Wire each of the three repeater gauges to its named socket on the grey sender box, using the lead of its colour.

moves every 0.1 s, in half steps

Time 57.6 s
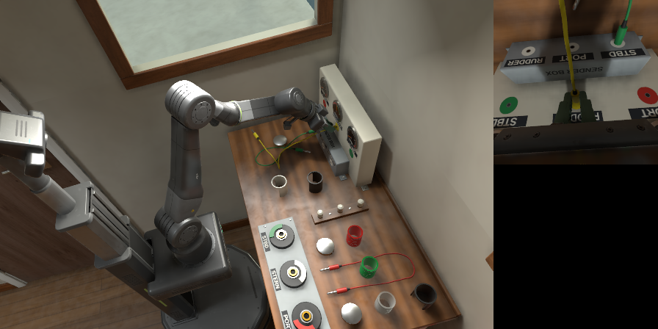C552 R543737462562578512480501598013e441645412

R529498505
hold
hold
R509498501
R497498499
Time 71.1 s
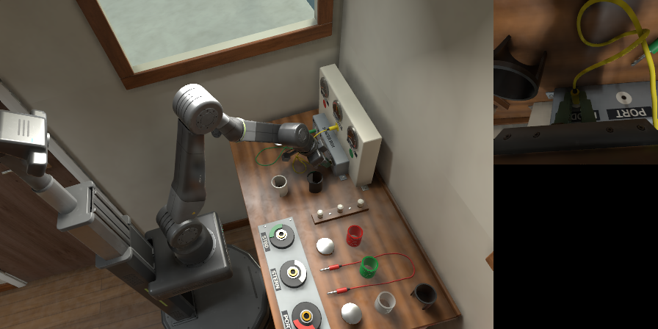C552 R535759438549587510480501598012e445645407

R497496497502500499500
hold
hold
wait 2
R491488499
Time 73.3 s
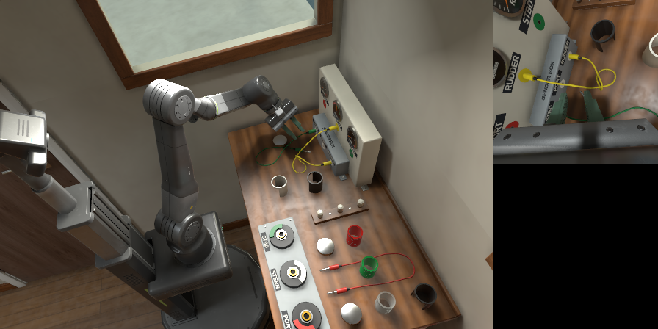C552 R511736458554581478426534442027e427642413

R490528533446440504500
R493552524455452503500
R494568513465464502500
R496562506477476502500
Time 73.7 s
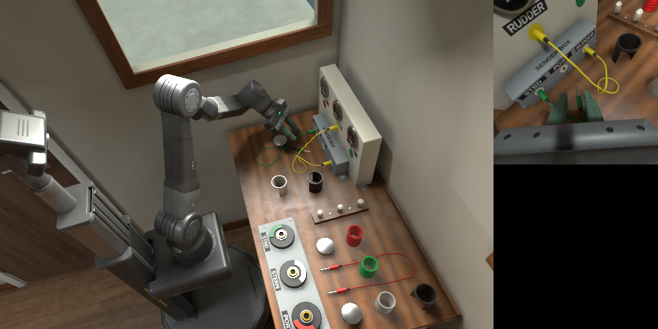C552 R510747464562574472453505412027e430647424

R498540501487486500500
R499518498494494500500
R497504499
hold
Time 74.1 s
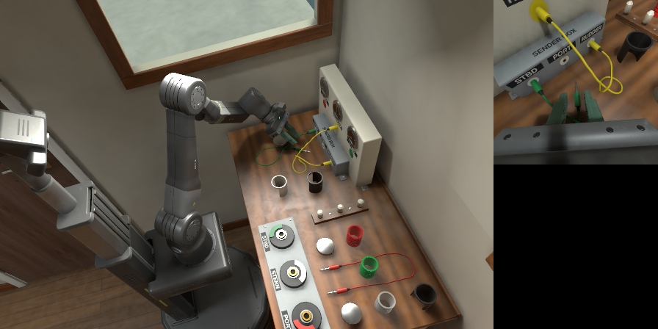C552 R509753465563572471459499409027e432649428

hold
R501508497503500501500
R502520495
R506536492501498504500
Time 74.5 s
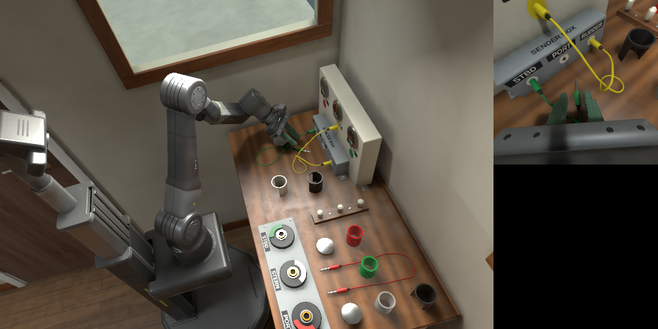C552 R510755465563573472459500409027e433650429

R508548493502496506500
R508546493503498503500
R506534494
R502522495
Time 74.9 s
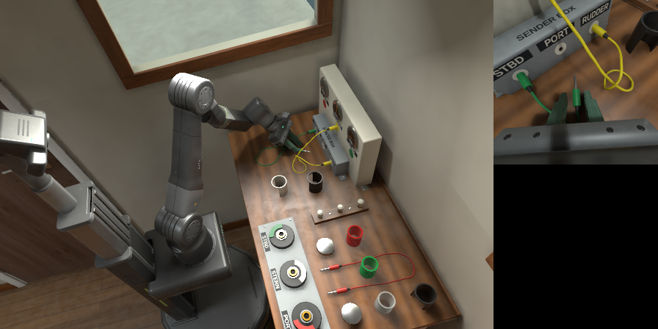C552 R511764464561574474460500408027e437653432

R501512497
R499504498
hold
R499498496500500500473
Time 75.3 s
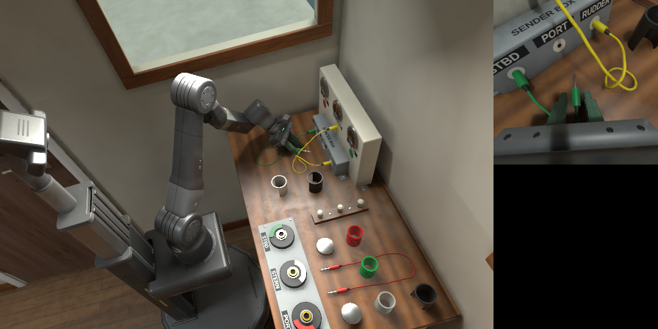C552 R512766463561574474460500408027e438654433

R499498498
hold
hold
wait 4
R497490499
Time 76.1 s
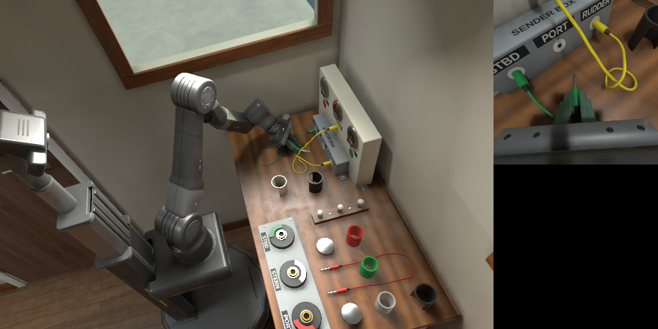C552 R512766464561574474460500408013e438654433

R496476499500498500500
R497450499500494500500
R500426500498490501500
R506404498498488501500
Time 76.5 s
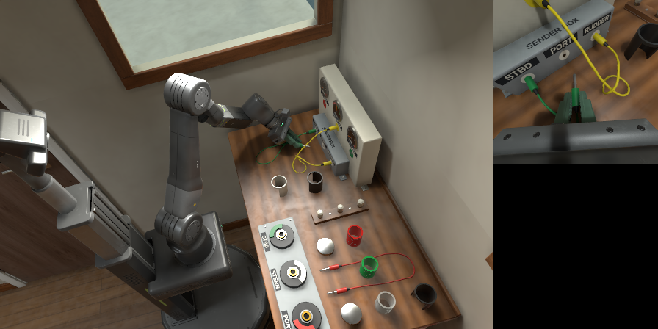C552 R512756464562574476464499407013e434649427

R510392499496486501500
R514388497496484501500
R516390497496484501500
R519394487496482501500
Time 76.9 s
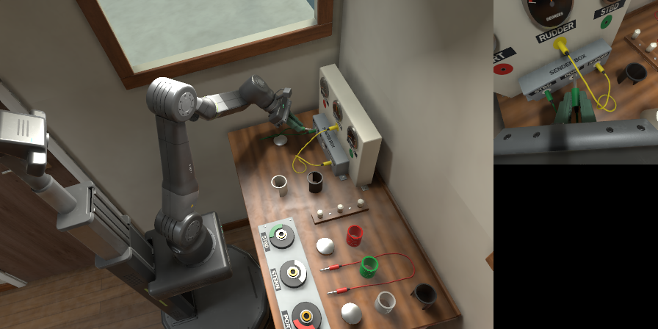C552 R514733464564575481476496403013e427642415

R520400474496482499500
R523412452496478499500
R526420436494476500500
R528426424494476500500
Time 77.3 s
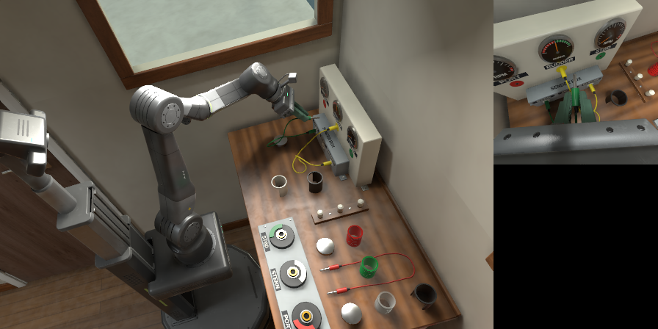C552 R519713455566575489492493401013e421637400

R530430422496474499500
R530438424496474499500
R530456428493478498500
R529500443495484498500
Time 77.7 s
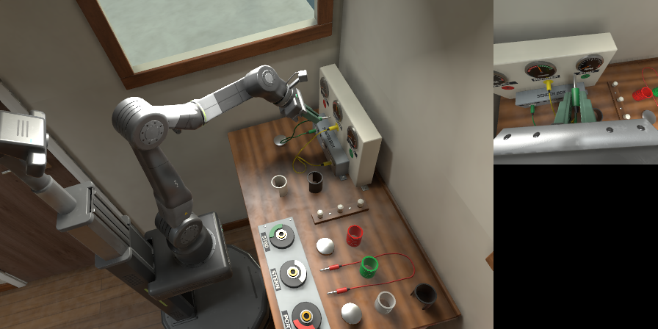C552 R526700438567574499510489401013e415634388

R525544457496488499500
R527578467497492499500
R526598472498494501500
R524604477500494500500
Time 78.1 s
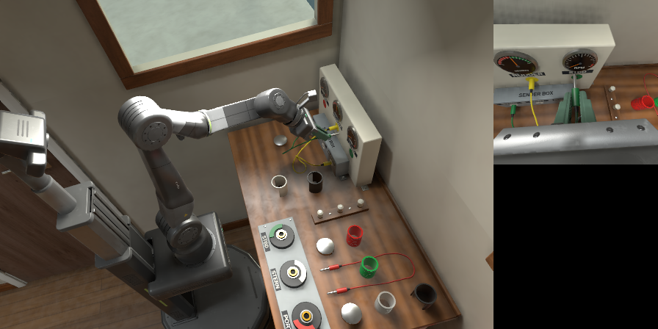C552 R532715430567574502517487402013e419635390

R525602481500496500500
R525588487500496500500
R525570493
R521540499
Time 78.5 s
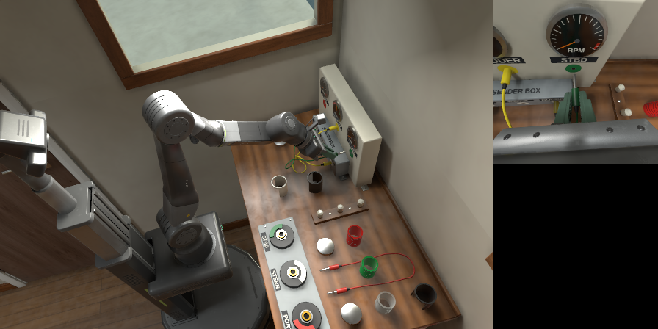C552 R538735427567574504520487403013e431638395

R515516501
R509502501
hold
hold
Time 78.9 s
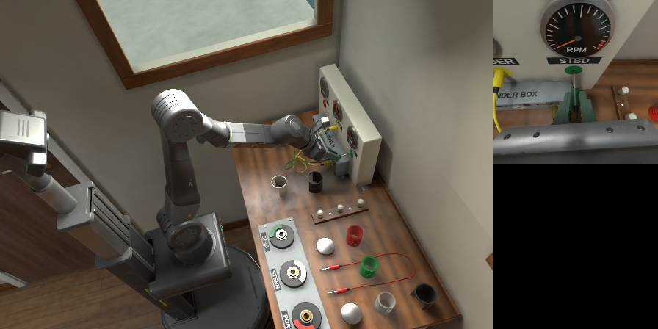C552 R540737428567574504520487403013e434639397

R497498499
hold
R504498501
R510496503
R518498504
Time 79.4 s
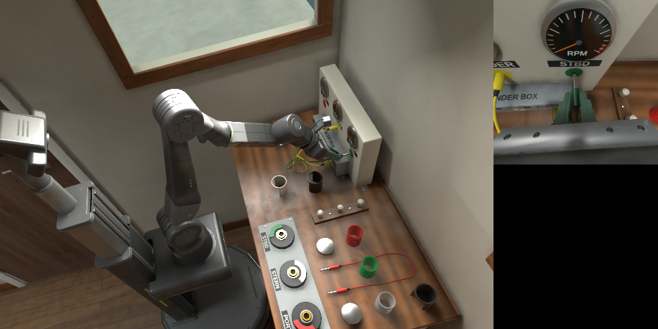C552 R542737428567574504520487403013e435639397

R525498504
R529500505
R532498506
R536498506
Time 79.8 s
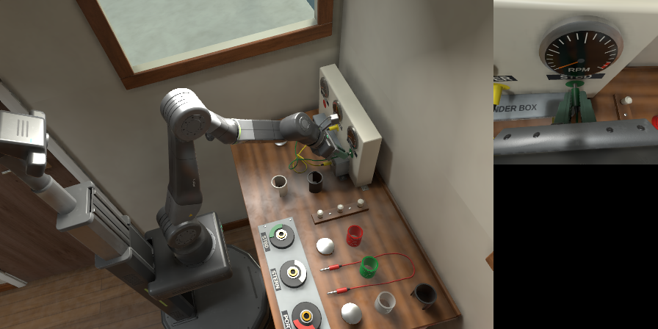C552 R548737429567575504520487403013e439641399

R538498506499500498500
R529498505
R520498503
hold
hold
